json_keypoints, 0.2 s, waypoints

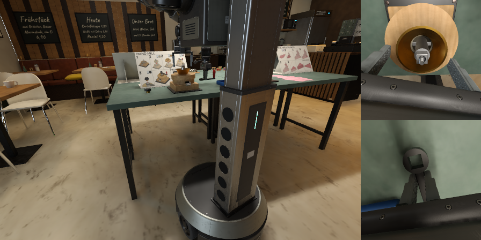R 540 -293 822, 0 0 -100, 97 -23 0, 15. L 469 -35 952, 0 0 -100, -47 -89 0, 109. Base. Camera -562 578 1049, 80 -45 -40, -50 -86 -4
{"right": {"points": [540.2, -293.3, 941.5, 523.2, -288.6, 821.5, 557.6, -296.9, 821.5]}, "left": {"points": [468.4, -34.9, 1072.2, 438.8, -92.3, 952.2, 498.8, 21.8, 952.2]}, "base": [0.0, 0.0, 0.000]}

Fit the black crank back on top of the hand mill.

{"right": {"points": [534.8, -276.6, 984.2, 525.1, -274.0, 864.2, 544.5, -278.7, 864.2]}, "left": {"points": [474.9, -7.2, 1107.3, 453.5, -48.6, 987.4, 496.8, 33.7, 987.3]}, "base": [-0.1, 0.0, 0.000]}
